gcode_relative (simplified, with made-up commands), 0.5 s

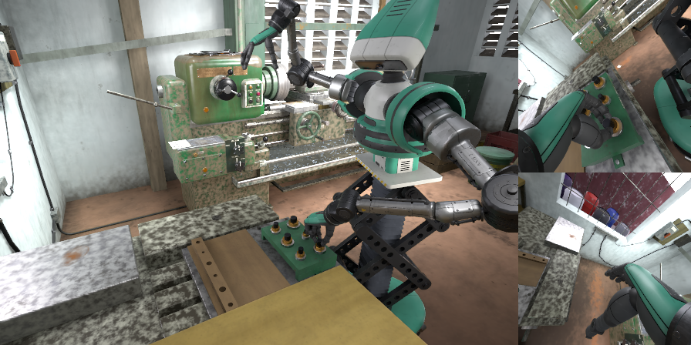R 455 -203 586, 0 0 -100, 100 0 0, 96, tips 15 -12 123, 21 106 124, 4 106 125, -13 107 122, -28 104 102. L 307 207 87, 0 -1 -100, -41 91 -1, 11, tips 15 -33 124, 24 -60 125, 6 -59 125, -10 -42 56, -22 -42 51. Base. Camera 581 959 683, -9 -90 -42, -99 10 -1

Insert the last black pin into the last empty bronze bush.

T2 G91 G1 X0.2 Y-0.2 Z3.5 A0.0 B0.0 C0.0 S0.0
T2 M100 (thumb) -1.9 18.4 6.9
T2 M100 (index) 2.2 -9.8 3.4
T2 M100 (middle) 0.5 -9.4 3.8
